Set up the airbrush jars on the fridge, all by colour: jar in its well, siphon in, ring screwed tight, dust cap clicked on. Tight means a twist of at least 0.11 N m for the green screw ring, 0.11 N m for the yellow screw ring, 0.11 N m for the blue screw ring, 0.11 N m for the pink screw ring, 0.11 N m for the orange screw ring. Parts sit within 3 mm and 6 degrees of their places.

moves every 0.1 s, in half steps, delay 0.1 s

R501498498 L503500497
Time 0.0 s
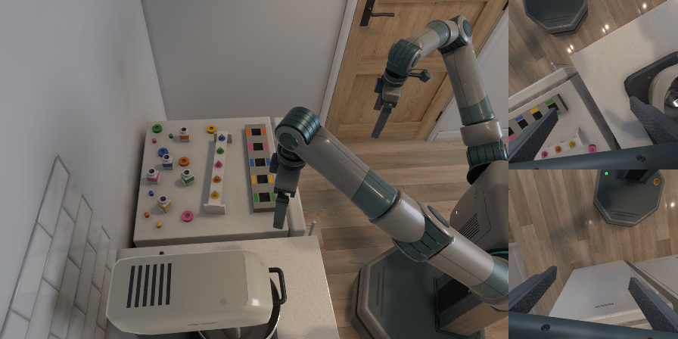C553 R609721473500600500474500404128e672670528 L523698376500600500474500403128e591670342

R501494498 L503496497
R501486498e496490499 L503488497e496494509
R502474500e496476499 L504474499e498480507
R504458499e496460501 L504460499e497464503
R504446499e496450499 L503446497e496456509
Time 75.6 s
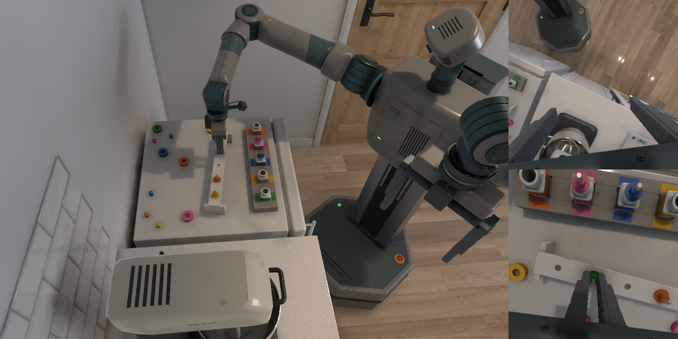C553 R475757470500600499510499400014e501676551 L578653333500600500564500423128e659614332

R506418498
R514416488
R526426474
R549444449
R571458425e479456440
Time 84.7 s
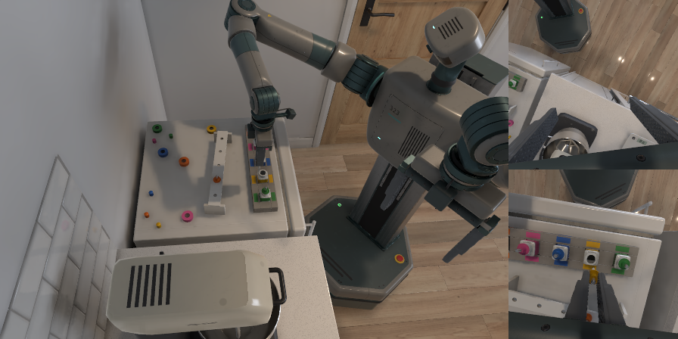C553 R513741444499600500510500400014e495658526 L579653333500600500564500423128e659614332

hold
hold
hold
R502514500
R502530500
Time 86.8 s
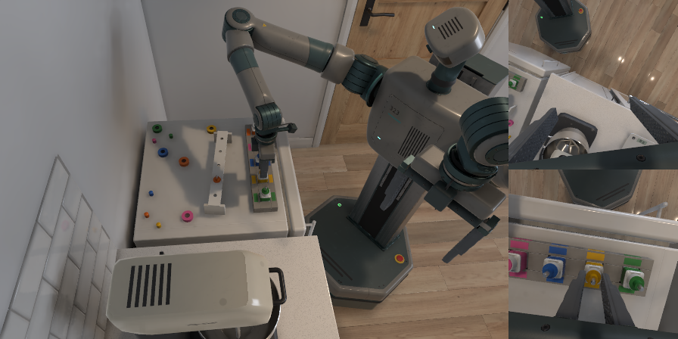C553 R514757445500600500510500400028e492665524 L579653333500600500564500423128e659614332

R498450500
R480450496
R450456491
R418470485e502494502
R394480482e500498496
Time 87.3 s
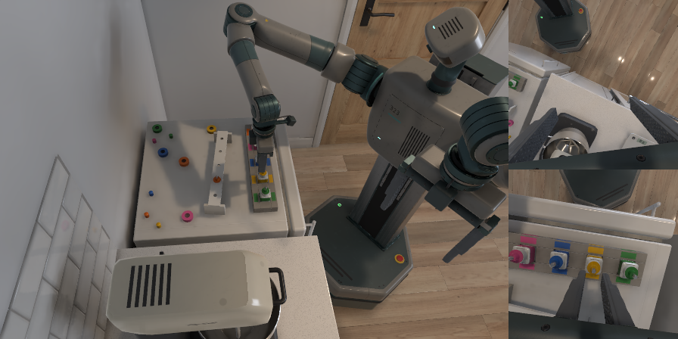C553 R507747444500600500510500400028e493663526 L579653333500600500564500423128e659614332

R380490480500500500504e496502488
R374496478e492508480
R380504478e490510472
R394512482
R418516487
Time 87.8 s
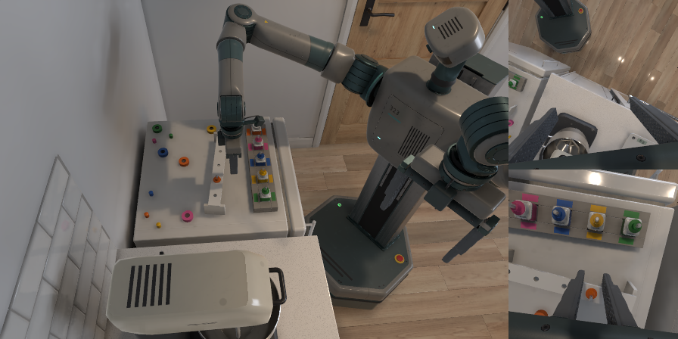C553 R483747440501600500510500400032e492664523 L579653333500600500564500423128e659614332

R446518491
R470514495
R488508498
hold
hold
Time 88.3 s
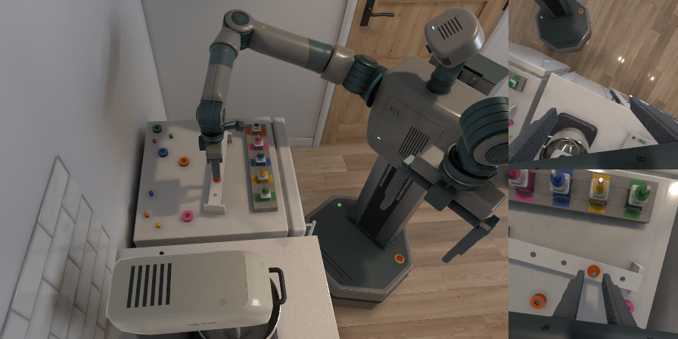C553 R474750438500600500510500400032e491666520 L579653333500600500564500423128e659614332

hold
R502508500
R502518500
R502534500
R502544500
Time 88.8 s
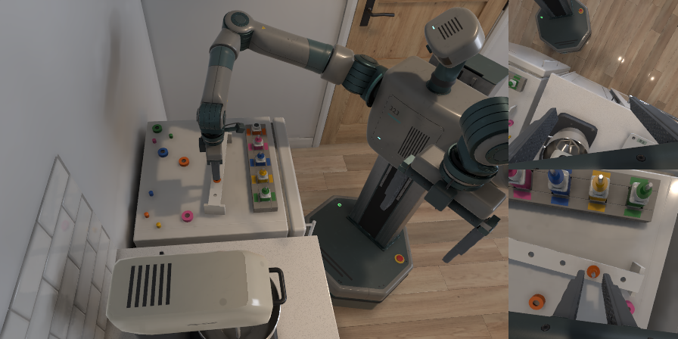C553 R474754438500600500510500400032e491667520 L579653333500600500564500423128e659614332

R504540500
R504530500
R502514500
hold
hold
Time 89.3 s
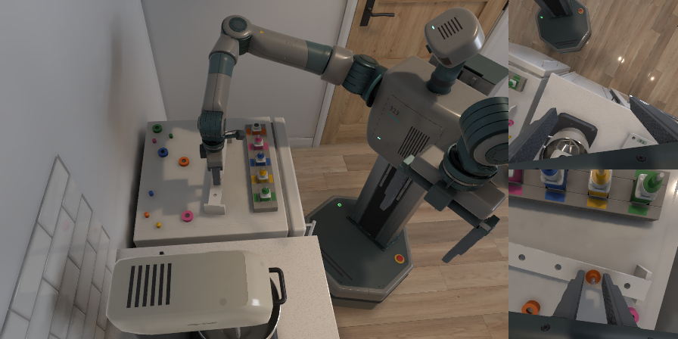C553 R474759438500600500510500400032e490670519 L579653333500600500564500423128e659614332

R502500500500500500475
hold
hold
hold
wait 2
R504482502
